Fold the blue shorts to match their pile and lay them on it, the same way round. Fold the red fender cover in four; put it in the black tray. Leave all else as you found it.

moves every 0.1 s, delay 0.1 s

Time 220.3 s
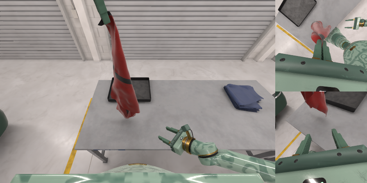C549 R534649307441558557570500572060e622585244 L473529349518598510550499414002e415495294 E500549

hold
hold
hold
hold
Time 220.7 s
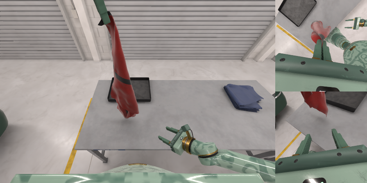C549 R534649307441558557570500572060e622585244 L473529349518598510550499414002e415495294 E500549

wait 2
R500500500500500500490 L500499499
R500502499 L501497497501501499500
R501504499501500501500 L502494494501502497500
R501506498502500502500 L502491491501502496500
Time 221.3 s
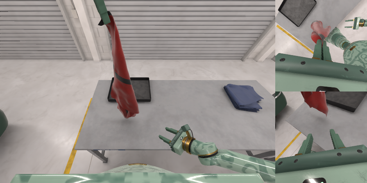C549 R534649306441558557570500572050e622585244 L474529349519598510550500413002e415494293 E500549

R501507498502500502500 L503489489502503495500
R501508498502499502500 L504488489502504495500
R502508498502499503500 L504487489501504495500
R502508498502500503500 L504488489501504494500
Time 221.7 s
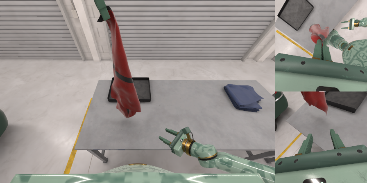C549 R534653306439554558569500572050e620588240 L475524345526596512546499411002e411494291 E500549

R502509498502500502500 L504488489502504494500
R501509498502500502500 L503488489502504495500
R501508498502499502500 L504488489502504495500
R502508498502499502500 L504488489502503494500
